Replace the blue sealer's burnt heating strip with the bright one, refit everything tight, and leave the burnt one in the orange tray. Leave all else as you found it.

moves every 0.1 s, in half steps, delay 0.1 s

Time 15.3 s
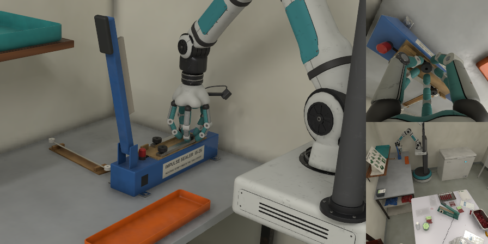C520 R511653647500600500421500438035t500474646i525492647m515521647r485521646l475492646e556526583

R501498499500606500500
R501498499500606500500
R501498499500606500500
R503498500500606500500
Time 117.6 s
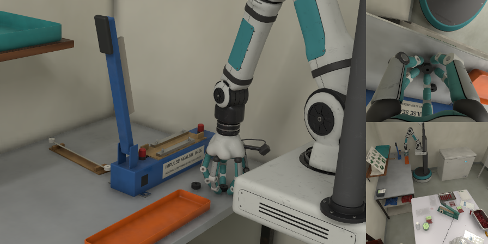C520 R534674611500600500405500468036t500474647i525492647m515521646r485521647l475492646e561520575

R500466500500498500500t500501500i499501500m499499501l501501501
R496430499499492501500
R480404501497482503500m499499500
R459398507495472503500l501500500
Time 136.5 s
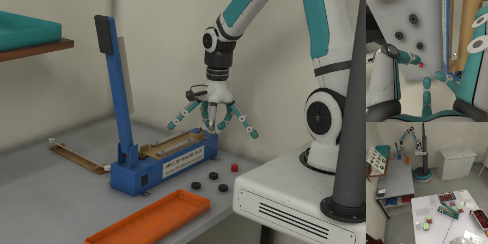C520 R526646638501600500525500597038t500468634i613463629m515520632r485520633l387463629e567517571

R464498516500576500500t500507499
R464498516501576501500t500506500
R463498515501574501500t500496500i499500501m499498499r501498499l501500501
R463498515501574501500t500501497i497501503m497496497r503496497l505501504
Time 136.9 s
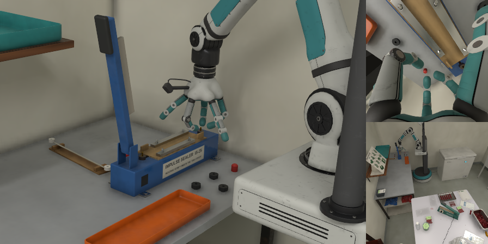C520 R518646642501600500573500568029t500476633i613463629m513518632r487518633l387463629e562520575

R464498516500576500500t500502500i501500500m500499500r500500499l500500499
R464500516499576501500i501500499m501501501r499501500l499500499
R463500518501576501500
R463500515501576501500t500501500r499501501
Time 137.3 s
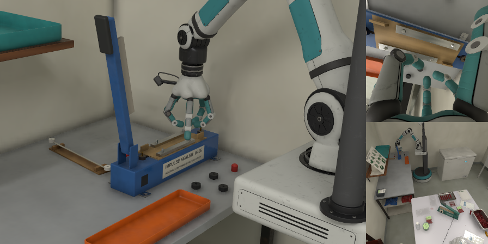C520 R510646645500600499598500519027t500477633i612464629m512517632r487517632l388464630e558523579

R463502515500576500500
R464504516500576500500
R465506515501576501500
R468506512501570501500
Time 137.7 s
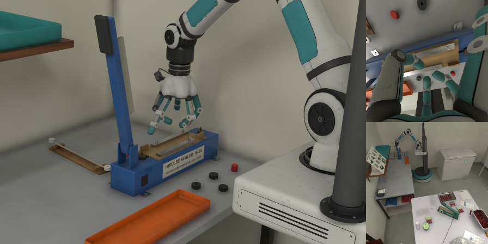C520 R501647649500600500593499463028t500478633i613464629m513518632r487518632l387464629e553527582

R481504507500544500500
R495500503500516500500
hold
hold
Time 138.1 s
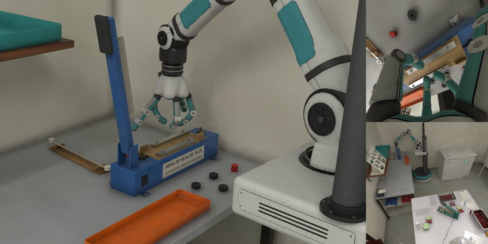C520 R498648651500600500580499440028t500478633i613464629m513518632r487518632l387464629e550529584

hold
R501524501
R501550501
R503554500
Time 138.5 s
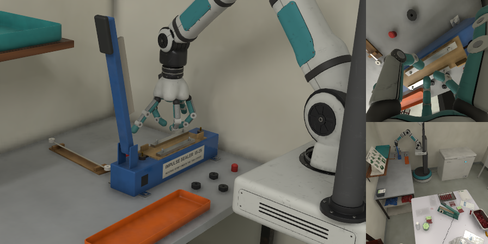C520 R498652651500600500580500440028t500478633i613464629m513518632r487518632l387464629e550530585

R503542500t500502500m499499500r501499500
R503522497t500505500m497496500r503496500
hold
Rt500505500m497496500r503496500
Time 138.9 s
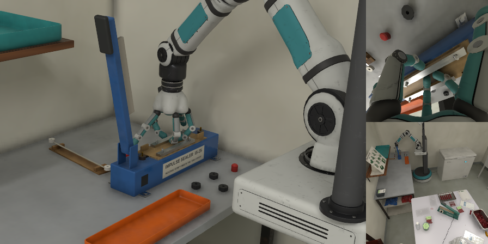C520 R498660651500600500580500440023t500481633i613464629m512516633r488516633l387464629e547533588

Rt500505500m497496500r503496500
R501498501t500505500m497496500r503496500
Rt500501499m499499499r501499499
Rt500505495i497501503m497495495r503495495l504501503
Rt500509491i495501505m495492492r505492492l506502505
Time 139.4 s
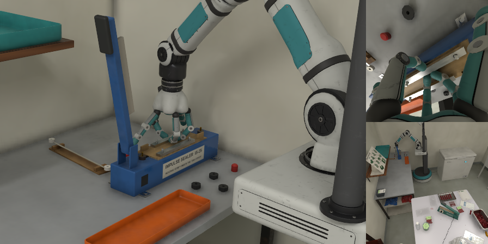C520 R498659651500600500580500440016t500484634i613464629m509513634r491513634l387464629e547533588

Rt500510492i494502505m495491493r505492493l506502505
Rt500510493i494502505r504491493l506502505
Ri494502505m497491494r503491494l506502505
Ri494502505l506502504
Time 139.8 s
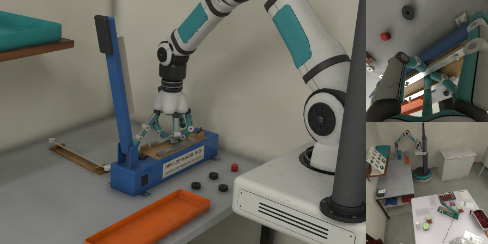C520 R498659651500600500580500440014t500485632i607465634m507513632r493513632l394466634e547533588

R501492499i494502504l506502504
R501486499i494502504m498490494l506502504
R503482500i495502504r502490494l507502504
R503480500i494502504l507502504
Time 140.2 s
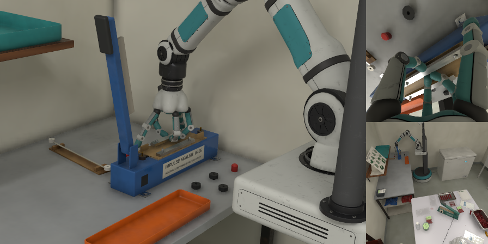C520 R498658651500600500580500440014t500485632i600468640m507513632r493513632l401468639e548533588

R503480500i496501502l507502504
R501478499i499500500l505502503
R501476499i499500500m499490493l504501502
R501474499i497501501r501490493
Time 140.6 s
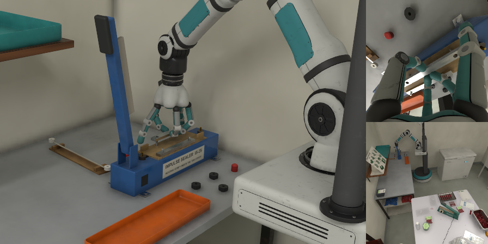C520 R498654651500600500580500440014t500485632i595469643m507513632r493513632l409470644e549531586

R503474500
R506472500i496501502
R524470491
R549470484
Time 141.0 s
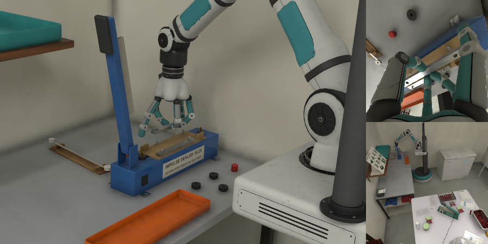C520 R498649651500600500580500440014t500485632i592470644m507513632r493513632l411471645e550529584

R580478472i498501501m500489494r500489494
R607488464
R619496459
R621504457
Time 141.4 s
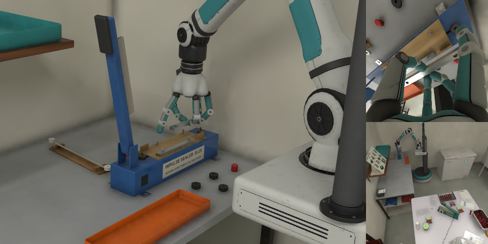C520 R514645645500600500580500440014t500485633i589471645m508513632r492513632l411471645e560522577

R616520459500500500500
R610540464
R590568470
R567592476
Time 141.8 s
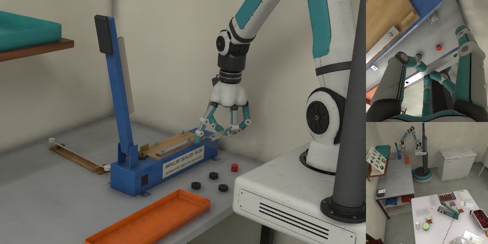C520 R538649637499600500580501440014t500484633i589471645m508512632r492512632l411471645e571516570

R540598485t500511492m501489494r499489494
R519584493
R505548497
R501516499
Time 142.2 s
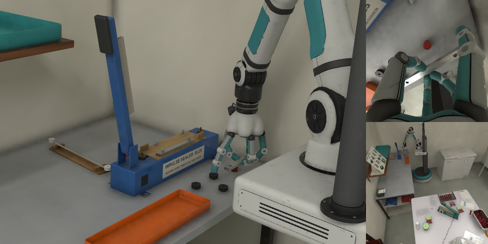C520 R548669633500600500580500440014t500484633i589471645m508512632r492512632l411471645e569521581

hold
hold
R500512500m502489494r498489494
R500526500
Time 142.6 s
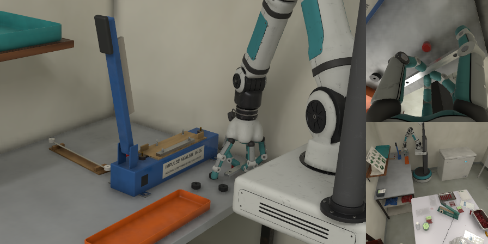C520 R548671633500600500580500440014t500484633i589471645m508512632r492512632l411471645e568522583

R501528499
R501520499t500509493m500492496r500493496
R501510499t500503498m500497499r500498499
Rt500499500m499500500r501500500
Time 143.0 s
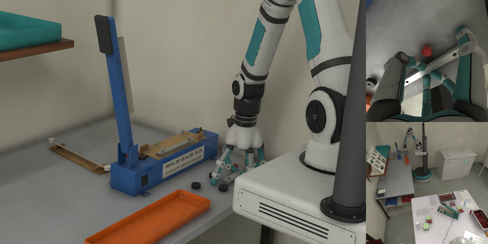C520 R548676633500600500580500440014t500484634i590471645m509512633r491512632l410471644e567524586

Rm500501500r500501500
Rt500499500
Rt500499500m501502500r499501500
Rt500497500m502503500r498503500
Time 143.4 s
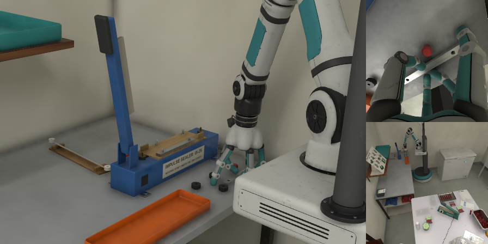C520 R548676633499600501580501440016t500483634i590471645m509512633r491512633l410471644e567524586

Rt500494500i506498497m504506500r496506500l493498497
Rt500495499i511496494r496505500l490497494
Ri520493487l481494487
Rl483494487
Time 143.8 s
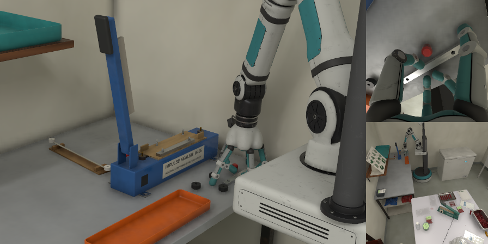C520 R548676633499600501580501440027t500478633i595470643m512517633r488517632l405469642e567525587

Ri515495487l486495489
Ri506498494l494498495
hold
Ri502499498
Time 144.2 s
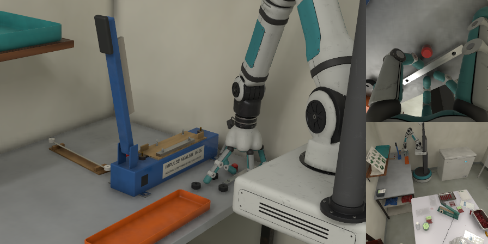C520 R548677633500600500580500440030t500477633i612464630m513518633r487518633l387463629e566525587

Ri504499496
Ri504499496
R501494499t500501500i501500498m500499500
R501470499500490500500i502499498
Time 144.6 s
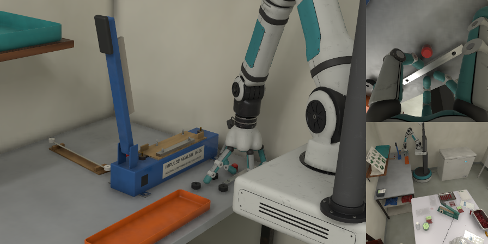C520 R548677633500600500580500440030t500477633i612464630m513519633r487518633l388463629e566525587

R500442500500472500500i503499497
R497428500500442500500t500501500r501500500
R493430499500414500500i502499498
R484432500500400500500
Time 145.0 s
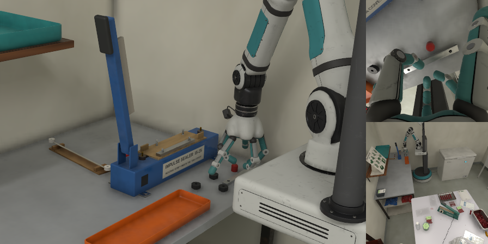C520 R547667633500600500591500460029t500478633i612464630m513518633r487518633l388463629e569520580

R477434501500398500500
R466440502500398500500
R456448504500398500500
R446460503499398499500
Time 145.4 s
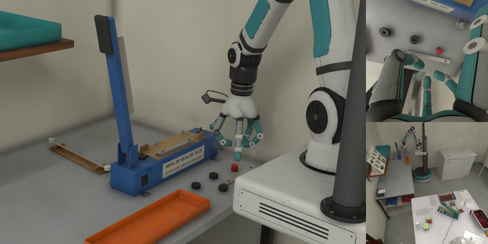C520 R542653633500600500595500533028t500478633i613463629m513518633r487518633l388463629e571516570

R439470505499398499500
R435482504499398501500
R432490504499398501500
R432496504500398500500
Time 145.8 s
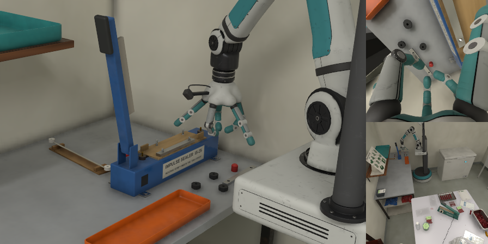C520 R529646635500600500546500589028t500478633i613463629m513518633r487518633l388463629e568516569

R432498504500396500500
R432500504499396501500
R434502505499398501500
R435508504500400503500
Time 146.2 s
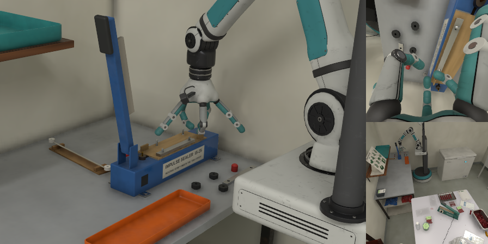C520 R514646636501600500471501596028t500478633i613463629m513518633r487518633l388463629e561519572

R442510502501408501500
R466506502500442500500
R489502501
hold
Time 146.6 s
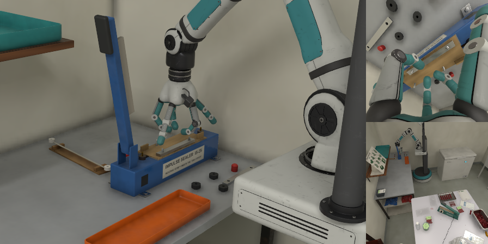C520 R502648636501600500421501561028t500478633i613463629m513518633r487518633l388463629e555523576

R503498500501500501500
hold
R503502500
R504526501
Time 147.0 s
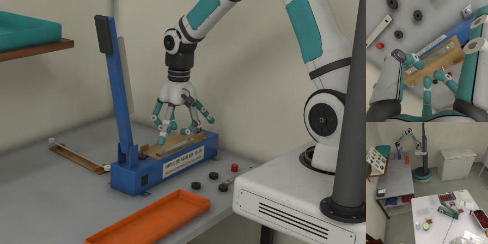C520 R502648637501600500420500560028t500478633i613463629m513518633r487518633l388463629e555523576

R506548502499500501500
R504552501
R503542500t500502500m498498500r501498500
R503522500t500505500m497496500r502496500
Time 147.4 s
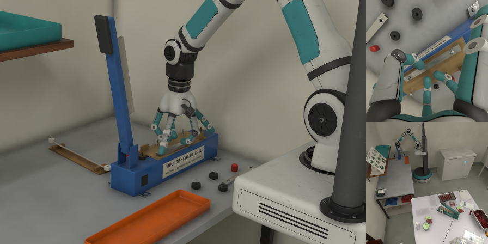C520 R503656637500600499420500560028t500478633i613463629m513518633r487518633l388463629e552526579

Rm496496500r503496500
Rt500505500m497496500r503496500
R501498499t500505500m497495500r503496500
Rt500505500m497495499r503495500
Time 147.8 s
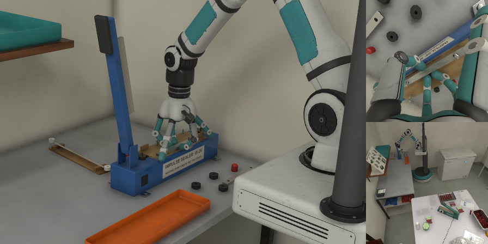C520 R503659637500600500420500560018t500483633i613463629m510514633r490514633l388463629e551527581

Rt500499500m500499499r501497500
Rt500504496i499501501m497496496r502497497l501501502
Rt500509493i496502504m495493493r504494493l505502505
Rt500512491i493502506m494491492r505492492l506502505
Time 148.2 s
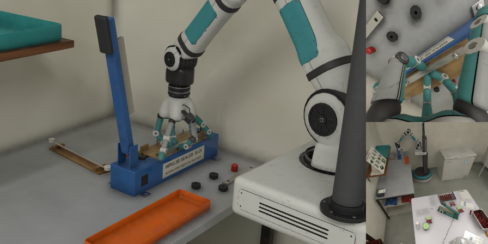C520 R503659637500600500420500560015t500484633i613463629m509513633r491513634l387463629e551527580

Ri494502505l508502507
Ri494502505m496490493l507502505
R503498500i494502505r503491493l504501503
R503494500i494502505l503501502
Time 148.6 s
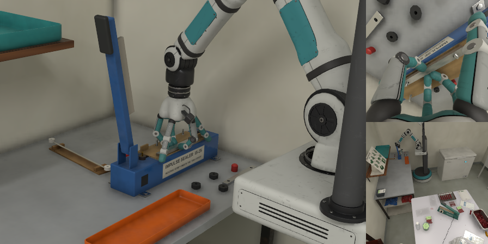C520 R503659637500600500420500560014t500485632i606466635m507513633r493513632l397466637e551527580

R503488500i494502504m497490493l505502503
R503482500
R503478500
R500478500i497501502r503490493l504501502
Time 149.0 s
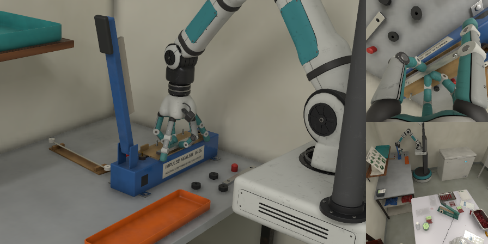C520 R503657637500600500420500560014t500485632i599468640m507513633r493513632l402468641e552526580

R501480499i495502503m497489493l505501502
R501478499
R503474500m498489493r502490493l505502502
R501472501
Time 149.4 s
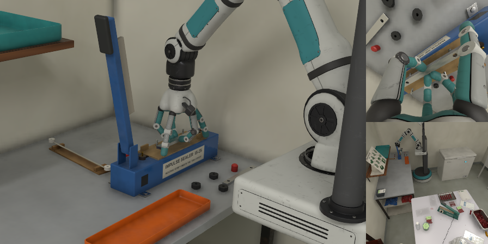C520 R503653637500600500420500560014t500485632i595469643m507513633r493513632l408470643e553524578

R502472504500504500500i498500501
R496470520500516500500
R490472539500532500500
R480480568500552500500
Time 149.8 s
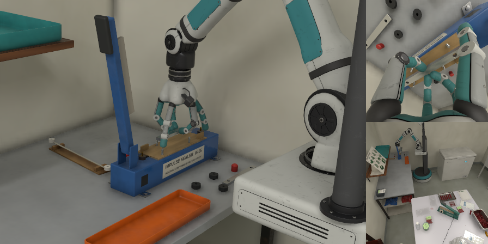C520 R502647638500600500423500564014t500485632i593470644m507513633r493513632l410471644e555523576

R472490592500570500500
R467496607500580500500
R467498610501582501500m499488493r501489493
R467502610501582501500
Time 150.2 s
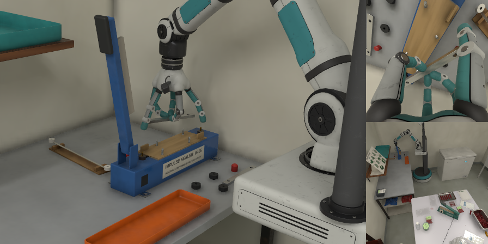C520 R496645657500600499461501592014t500485632i592470644m507513633r493513632l410471644e550531587

R468510608501584501500
R470528604501584501500
R472546595503584500500
R478570576503582500500
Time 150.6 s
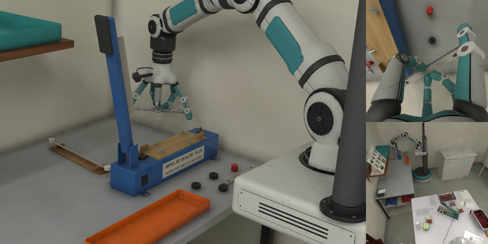C520 R489648680500600499522501598013t500485633i592470644m507513633r493513632l410471644e543549602

R484588555501580501500
R491588532501566501500
R497576513501548501500m500488493r500489493
R499542501501526501500
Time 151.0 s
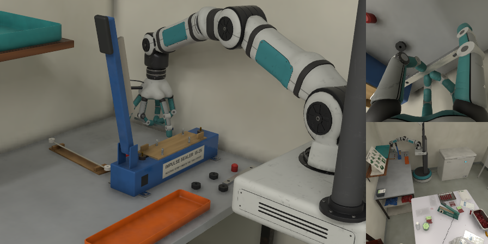C520 R485665693501600499571500570013t500485633i592470644m507513633r493513632l410471644e538571612

R501514499
hold
hold
R500506500492500512500
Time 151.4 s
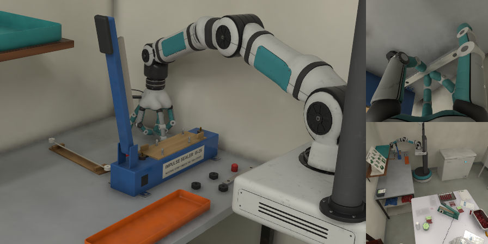C520 R485671693500600499579500561013t500485633i592470644m507513633r493513632l410471644e538575613

R500516500484500524500m501488493r499489493
R503526500486500522500
R504528498491500513500t500509494m498493495r499491495
R501518499t500503498m500497499r500497499
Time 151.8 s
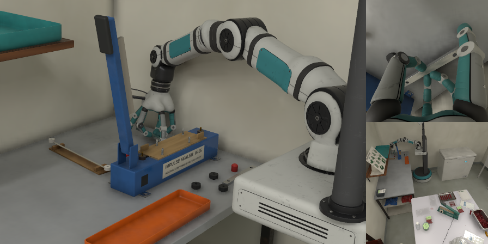C520 R485674693489599492578514561013t500485633i592470644m508512633r492513632l410471644e541578615

Rt500499500m500501500r500501500
hold
Rt500499500m501501500r499501500
Rt500499500m501501500r499501500
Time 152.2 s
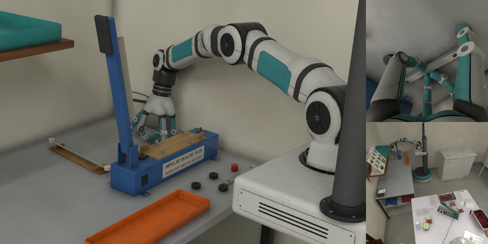C520 R485677693486599490578517560015t500484633i592470644m507513633r492513633l410471644e541580616

Rt500497500i501500499m503503500r498503500l499500500
Rt500493500i508498495m505506500r496505500l492497496
Rt500494500i513496492m505505500r496505500l483494490
Ri513496491l486496492
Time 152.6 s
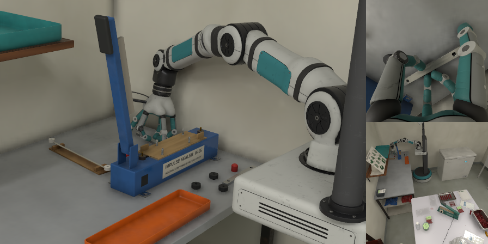C520 R485677693487599490578517560022t500480633i594469643m510516633r490516633l408470644e541580616

Rt500499500i511496492r498501500l487496490
Ri507498493
Ri508497493
Ri507498494l495498495
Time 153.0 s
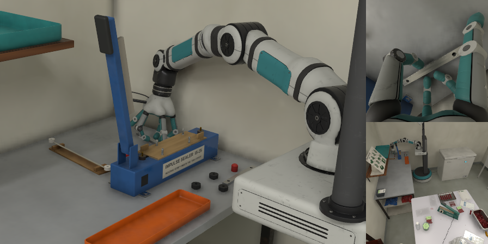C520 R485677693486599490578517560030t500477633i607465635m513519633r487519633l393465634e541580616

Ri504499496m500499499
Ri502499498
hold
R501492499t500502500m499498500r501498500
